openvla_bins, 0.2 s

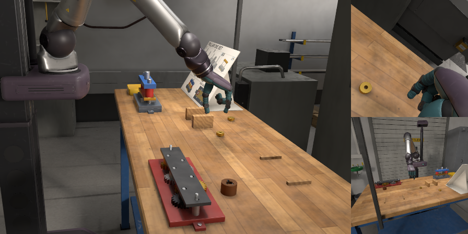R 136 -25 1138, -4 95 31, 98 -3 21, 31, tips 15 15 124, 15 78 125, 6 44 75, -10 40 66, -21 39 60. Base. Camera 447, 4 -95 -31

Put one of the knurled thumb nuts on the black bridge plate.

140 133 162 127 127 127 82 128 128 128 128 128 128 128 128 128 128 128 128 128 128 128 128 128 128
